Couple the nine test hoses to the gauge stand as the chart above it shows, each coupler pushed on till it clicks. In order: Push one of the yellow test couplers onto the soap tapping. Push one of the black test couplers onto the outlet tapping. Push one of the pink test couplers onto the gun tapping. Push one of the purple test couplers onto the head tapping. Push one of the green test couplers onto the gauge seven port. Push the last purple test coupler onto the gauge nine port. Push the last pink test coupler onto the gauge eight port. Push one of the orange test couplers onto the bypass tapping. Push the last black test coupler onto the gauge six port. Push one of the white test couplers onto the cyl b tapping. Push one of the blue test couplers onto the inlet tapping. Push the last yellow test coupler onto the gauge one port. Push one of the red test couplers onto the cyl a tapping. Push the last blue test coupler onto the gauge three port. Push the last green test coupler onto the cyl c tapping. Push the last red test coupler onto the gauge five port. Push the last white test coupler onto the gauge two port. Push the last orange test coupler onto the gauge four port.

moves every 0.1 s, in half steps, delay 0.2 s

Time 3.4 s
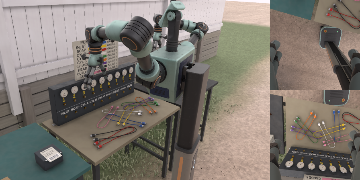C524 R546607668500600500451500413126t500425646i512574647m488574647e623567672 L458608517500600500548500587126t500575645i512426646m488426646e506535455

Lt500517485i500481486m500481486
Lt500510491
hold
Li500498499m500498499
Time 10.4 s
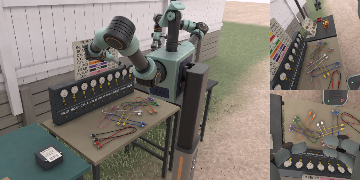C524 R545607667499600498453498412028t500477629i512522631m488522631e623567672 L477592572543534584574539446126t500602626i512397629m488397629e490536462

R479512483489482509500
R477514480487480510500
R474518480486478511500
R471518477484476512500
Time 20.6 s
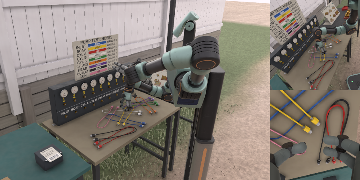C524 R487711623486597479560491420028t500477629i512522631m488522631e569683645 L502603536497534594591539488126t500602626i512397629m488397629e566548447

R434542458493436488500
R435540457494444489500
R448530467498462494500
R465522479500478497500
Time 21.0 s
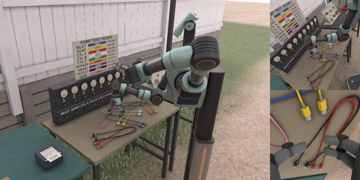C524 R473720614508595470589480459028t500477629i512522631m488522631e546682630 L503603537497534594591540488126t500602626i512397629m488397629e567549446

R487510490500490500500
hold
hold
hold
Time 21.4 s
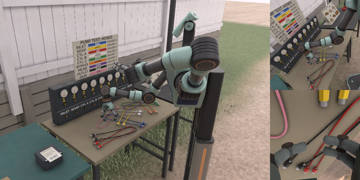C524 R464725608518594471594475478028t500477629i512522631m488522631e534677624 L502603536497534594591540488126t500602626i512397629m488397629e567549446

hold
hold
R500500503
R498500504
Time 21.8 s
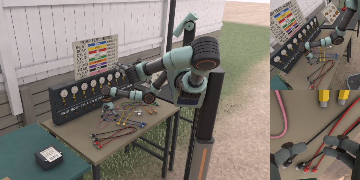C524 R465725608517594471595476478028t500477629i512522631m488522631e534677624 L502603536497534594591540488126t500602626i512397629m488397629e567549446

hold
hold
hold
B499499500
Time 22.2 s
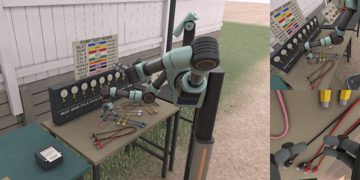C524 R464725609517594471595476478028t500477629i512522631m488522631e534677624 L502603536497534594591540488126t500602626i512397629m488397629e567549446

B494493500
B484481499
B474470498
B469464498
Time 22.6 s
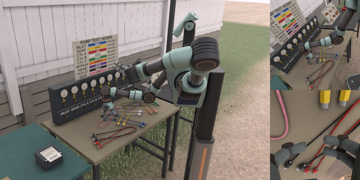C524 R465726610517594471594476478028t500477629i512522631m488522631e535677625 L503604537497534594591539488126t500602626i512397629m488397629e568549447

B471467498
B479475499
B490488499
hold
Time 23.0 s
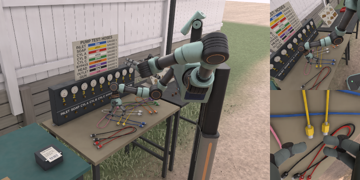C524 R480725627516594470594477477028t500477629i512522631m488522631e547677639 L519603555498535594591540487126t500602626i512397629m488397629e579548461

hold
hold
hold
hold
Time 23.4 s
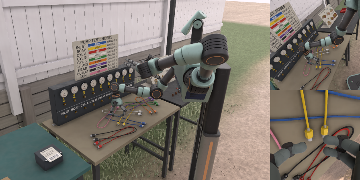C524 R479726626517594471594476477028t500477629i512522631m488522631e549677642 L516604553498533594591539488126t500602626i512397629m488397629e581549463

hold
hold
hold
hold
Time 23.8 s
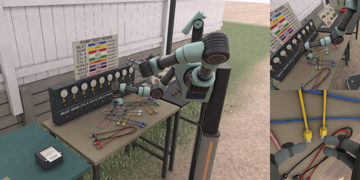C524 R480725628517594471594476477028t500477629i512522631m488522631e550677642 L518603555498534594591540488126t500602626i512397629m488397629e581549464

R498506494502498499500
R499516493503498500500
R497528487504496499500
R494538482507494499500
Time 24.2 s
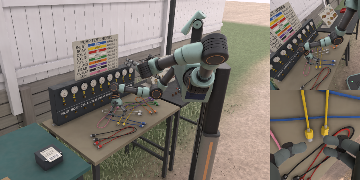C524 R479727626517594472594476478028t500477629i512522631m488522631e549676641 L517604554498534594591539488126t500602626i512397629m488397629e581549464

R492544483507494499500
R494546489
R499536498503500500500
R501524502
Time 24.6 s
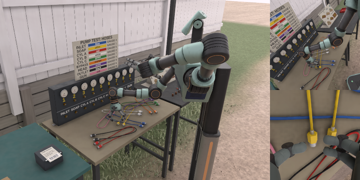C524 R477735623519595476595476480028t500477629i512522631m488522631e546675637 L518603554498534594591540488126t500602626i512397629m488397629e581549464

R495512504501500504500
R489502506501500507500
R485500504503500513500
R485502504504500518500
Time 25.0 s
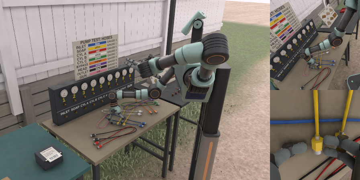C524 R476740623518596477595477480028t500477629i512522631m488522631e545674636 L518603554498534594591540488126t500602626i512397629m488397629e581549464

R490504503505500519500
R497502502504500518500
R501500502502500512500
hold
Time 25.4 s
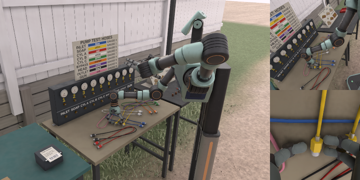C524 R473741624506598480597490479028t500477629i512522631m488522631e548676636 L517603554498534594591540488126t500602626i512397629m488397629e581549464

hold
Rt500503500i500496500m500496500
Rt500504500i500495500m500495500
Ri500495500m500495500
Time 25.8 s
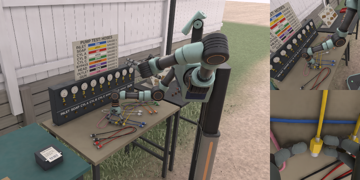C524 R473741624503598481598493479028t500477629i512522631m488522631e551678635 L518603554498534594591540488126t500602626i512397629m488397629e581549464

Rt500503500i500495500m500495500
Rt500498500i500501500m500495500
Ri500501500m500495500
Rt500500499i500499500m500498500
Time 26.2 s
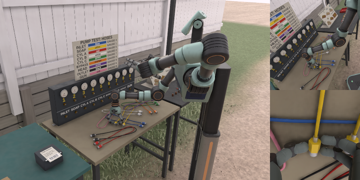C524 R473741624503598481598493479019t500480630i512517631m488516631e551678635 L518603554498534594591540488126t500602626i512397629m488397629e581549464

Rt500507497i500494498m500497498
Rt500512495i500490496m500493496
Rt500513494i500489495m500491495
hold
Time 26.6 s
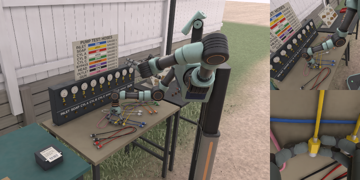C524 R473741624503598481598493479017t500481629i512516631m488513630e551678635 L517603554498534594591540488126t500602626i512397629m488397629e581549464

Rt500512494i500488495m500490495
hold
Rt500513493i500488494
hold
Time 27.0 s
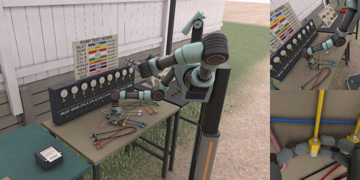C524 R473741624503598480598493479014t500482629i512515630m488512630e551678635 L517603554498534594591540488126t500602626i512397629m488397629e581549464

hold
Rt500514492i500488494m500489494
hold
R506498501i500487494
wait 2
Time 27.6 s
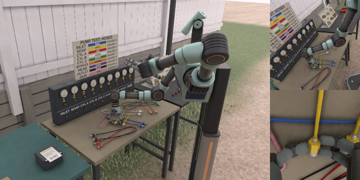C524 R473741624503598480598493479014t500482629i512515630m488512630e551678636 L517603554498534594591540488126t500602626i512397629m488397629e581549464

hold
Rt500508496i500493497m500494497
Rt500500499i500499500m500499500
Rt500498500i500501500m500501500
Rt500498500i500503500m500503500
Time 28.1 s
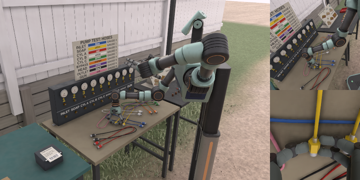C524 R473741624503598480598493479014t500482629i512515630m488512630e551678635 L518603554498534594591540488126t500602626i512397629m488397629e581549464

Rt500497500i500504500m500504500
Rt500495501i500505500m500509500
Rt500496500
R501498502t500499500
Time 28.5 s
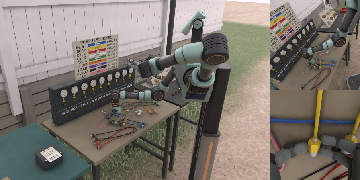C524 R473741624503598480598493479020t500479629i512518631m488514630e551678635 L518603554498534594591540488126t500602626i512397629m488397629e581549464

hold
hold
Rm500500501
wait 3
R501498502500504500500
R502496503500510500500
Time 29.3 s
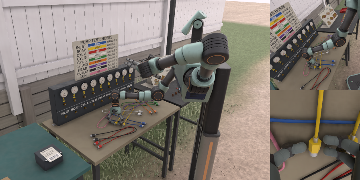C524 R473741624503598480598493479028t500476629i512522631m488522631e551678635 L517603554498534594591540488126t500602626i512397629m488397629e581549464

R505496503500514500500
R505498503502516499500
R504500502503514500500
R503500500501510502500
